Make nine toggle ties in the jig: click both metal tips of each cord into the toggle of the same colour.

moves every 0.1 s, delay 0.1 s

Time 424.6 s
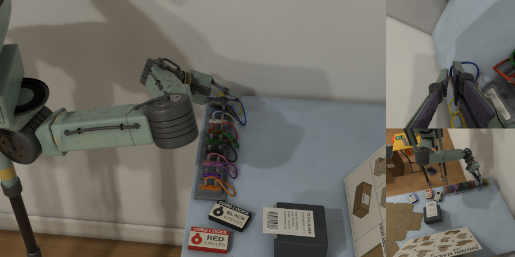C540 R527727560589542518475578442007e489670465

R485498513462483473500e505500527
R483500514460487471500e505497538
R482502513462491471500e505504542
R481512511472495477500e505514543
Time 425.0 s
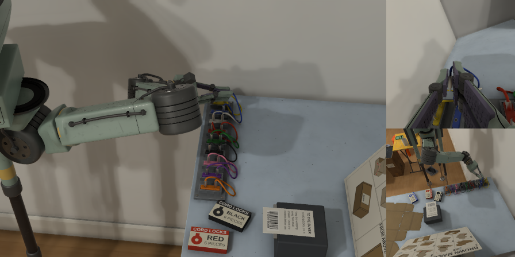C540 R520726565595517526519534408007e491670476

R482522509484499485500e505521541
R488522506493500492500
R495518502
R499510500
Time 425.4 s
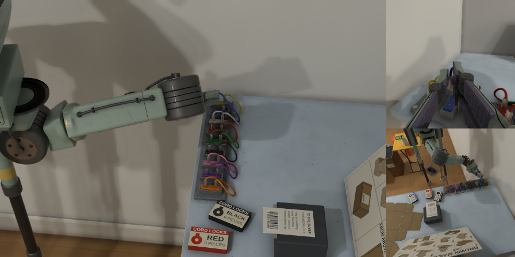C540 R513733569596500527527500404007e493677492

R500503500
hold
hold
hold
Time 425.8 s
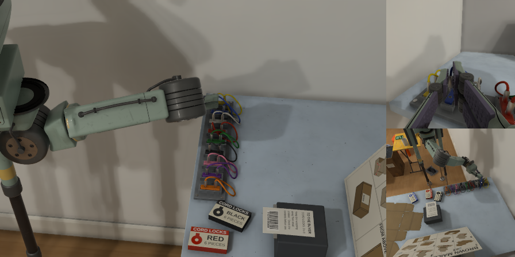C540 R513735569596500527527500404007e494679493

hold
hold
hold
hold
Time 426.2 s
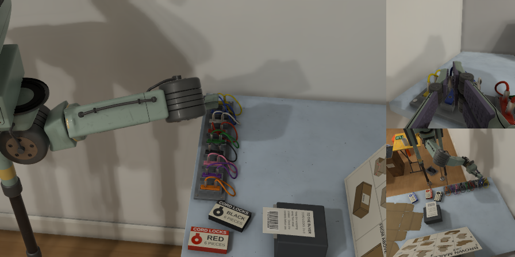C540 R513735569596500527527500404007e494679493

R499504500
R499508500
R499509500
R500508499
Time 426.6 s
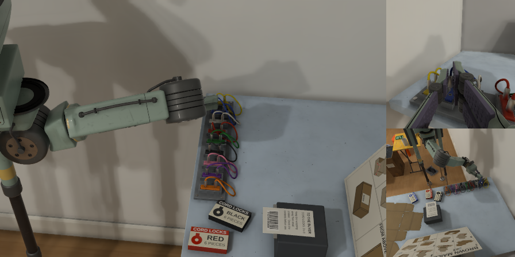C540 R513737569596500527527500404007e494681494

R499509499
R498511498
R499512499
R500512499
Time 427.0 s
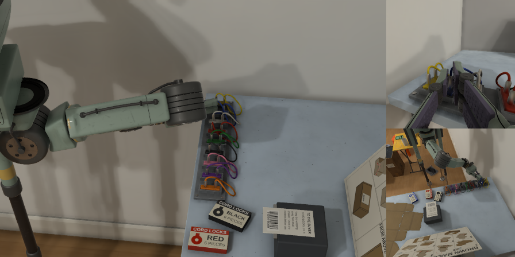C540 R512740569596499527527500404007e494683495

hold
R499508499
hold
hold
R499504499
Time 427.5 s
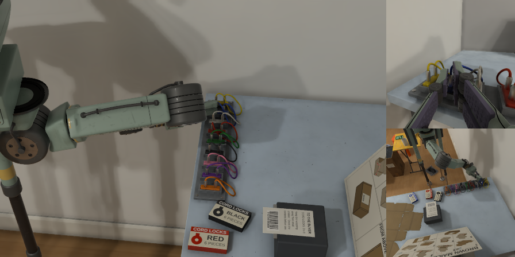C540 R512741569596498527527501404007e494685496

R499501499499500503513
R499500498
hold
hold
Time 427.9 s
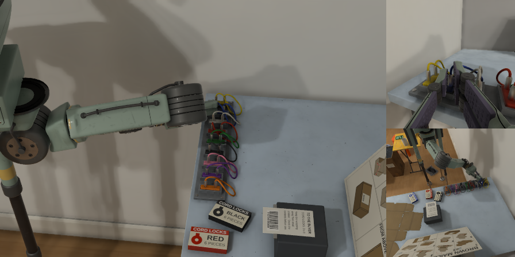C540 R512741569596500527527501404012e494684495

hold
hold
R496498499
R490494497500499500525
